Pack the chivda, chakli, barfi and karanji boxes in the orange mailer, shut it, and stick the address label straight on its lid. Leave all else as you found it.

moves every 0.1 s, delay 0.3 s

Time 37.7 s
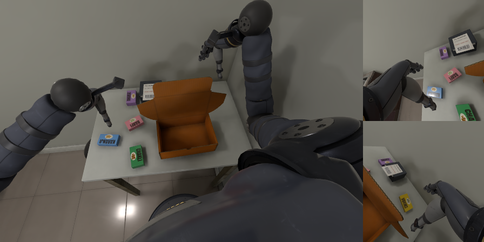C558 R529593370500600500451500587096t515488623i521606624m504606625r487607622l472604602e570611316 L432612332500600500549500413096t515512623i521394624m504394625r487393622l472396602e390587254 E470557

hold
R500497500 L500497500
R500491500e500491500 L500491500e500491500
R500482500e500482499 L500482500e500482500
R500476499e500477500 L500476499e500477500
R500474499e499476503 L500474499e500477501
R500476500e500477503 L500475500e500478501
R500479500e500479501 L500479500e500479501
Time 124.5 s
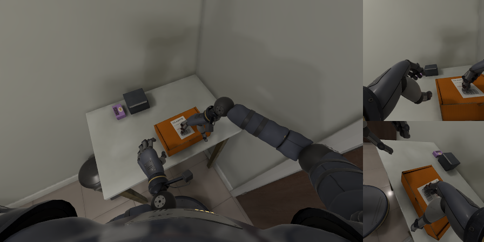C558 R517659331503597476411513543096t515488623i521606624m504607625r488607622l472603603e598605283 L478642309506570571562553442048t515485624i521422625m504422625r487421622l473419609e420627223 E502557

R485460504
R488470504 L500500500
R495487502
hold
hold
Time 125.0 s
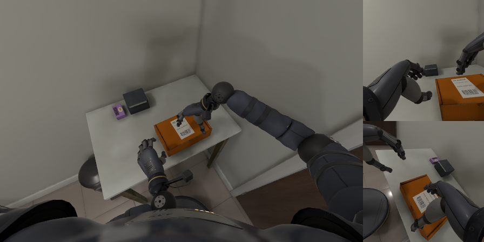C558 R512642333503597476411514543096t515488623i521606624m504606626r488607622l472603603e597601288 L478642309506570571562553442048t515485624i521422625m504422625r487421622l473419609e420627223 E502557

hold
hold
hold
L500500499
R500500500
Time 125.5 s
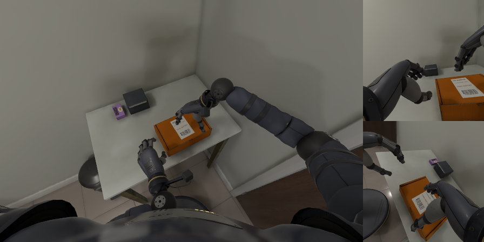C558 R511640333503597475411514543096t515488623i521606624m504606626r488607622l472603603e596600290 L478642309506570571562553442048t515485624i521422625m504422625r487421622l473419609e420627223 E502557

L500500499
hold
hold
hold
hold
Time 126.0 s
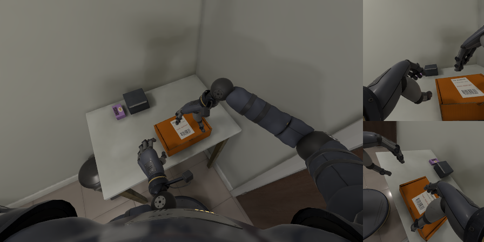C558 R511640333503597475411514543096t515488623i521606624m504606626r488607622l472603603e596600290 L478642309506570571562553442048t515485624i521422625m504422625r487421622l473419609e420627222 E502557

hold
hold
hold
hold
hold
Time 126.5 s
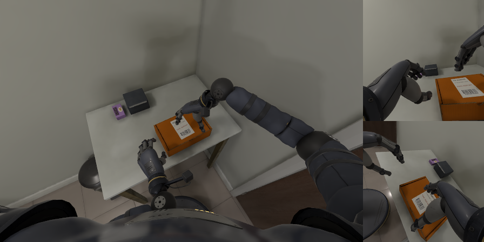C558 R511640333503597475411514543096t515488623i521606624m504606626r488607622l472603603e596600290 L478642309506570571562553442048t515485624i521422625m504422625r487421622l473419609e420627222 E502557

done
